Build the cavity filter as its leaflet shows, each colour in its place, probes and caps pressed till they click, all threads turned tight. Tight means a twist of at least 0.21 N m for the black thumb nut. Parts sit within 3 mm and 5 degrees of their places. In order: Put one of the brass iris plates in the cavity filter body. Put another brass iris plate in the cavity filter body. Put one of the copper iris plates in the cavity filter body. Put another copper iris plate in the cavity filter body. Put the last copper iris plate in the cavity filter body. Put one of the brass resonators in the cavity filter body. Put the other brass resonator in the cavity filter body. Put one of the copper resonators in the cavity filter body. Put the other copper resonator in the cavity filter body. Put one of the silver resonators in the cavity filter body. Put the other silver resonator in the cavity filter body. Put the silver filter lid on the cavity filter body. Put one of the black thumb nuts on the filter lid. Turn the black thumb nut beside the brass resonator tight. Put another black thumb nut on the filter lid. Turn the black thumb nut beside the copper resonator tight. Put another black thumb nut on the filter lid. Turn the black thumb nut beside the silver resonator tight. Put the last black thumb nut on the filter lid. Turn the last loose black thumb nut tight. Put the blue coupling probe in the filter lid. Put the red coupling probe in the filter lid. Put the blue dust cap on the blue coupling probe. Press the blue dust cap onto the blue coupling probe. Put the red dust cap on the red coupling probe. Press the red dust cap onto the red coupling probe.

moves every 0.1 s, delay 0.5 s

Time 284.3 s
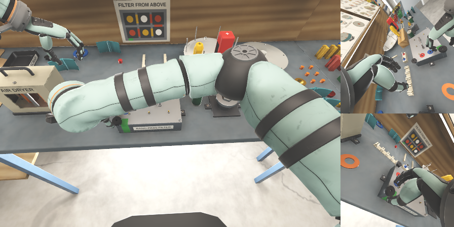C554 R455606322500600500513500599040t512513604i520566605m505566605e525551306 L424577352500600499413499451040t513487605i520434605m505434605e377544276 E497546

R554488506500492500500
R554488507500492500500
R553489507500492499500
R554489506500491499500
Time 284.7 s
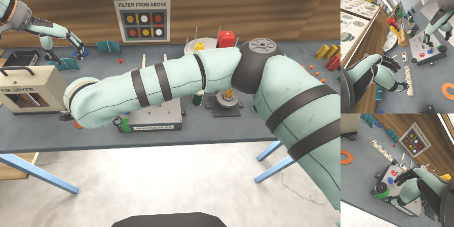C554 R463604323500600501509499600041t512513604i520566605m505566605e533550308 L424577352500600499413500451040t513487605i520434605m505434605e377544276 E497546

R554489506500491500500
R554490507500491500500
R555491507500491499500
R555492506500492499500
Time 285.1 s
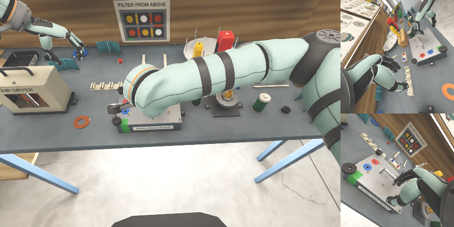C554 R486600326499600501497499600041t512512604i520566605m505566605e558548311 L424577352500600499413499451040t513487605i520434605m505434605e377545276 E497546

R554492505500492500500
R553493506499491500500
R554495506499491499500
R554495506500491499500
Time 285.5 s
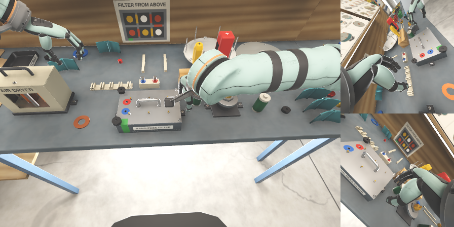C554 R510596329499600501483499599041t512512604i520566605m505566605e586548304 L424577352500600499413500451040t513487605i520434605m505434605e377545276 E497546

R554496505500491500500
R554498505500491500500
R553501505500491500500
R553502506500490499500
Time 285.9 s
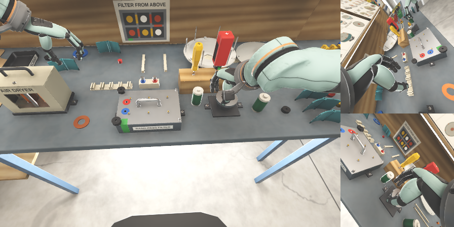C554 R534593333499600501470499595041t512512604i520566605m505566605e609547286 L424577352500600499413499451040t513487605i520434605m505434605e376545276 E497546

R553505506500490499500
R552509506500490500500
R550514506500489499500
R548519506501489499500
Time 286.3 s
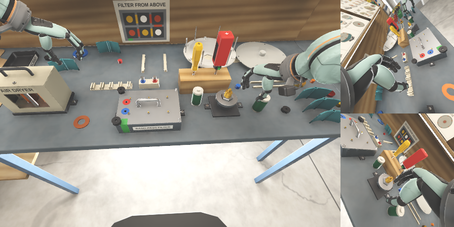C554 R558592335499600500457499590041t512512604i520566605m505566605e622541266 L424577352500600499413499451040t513487605i520434605m505434605e376545276 E497546

R542527507501488499500
R534533507500488499500
R523534506500490499500
R512530505500492499500
